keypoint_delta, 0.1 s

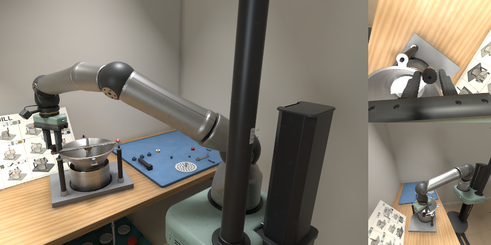R -473 365 856, 0 100 0, -95 0 33, 37. Base. Camera 567, 1 29 96, 100 -2 0

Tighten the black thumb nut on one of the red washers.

R500500499502500527497500475 B500500500
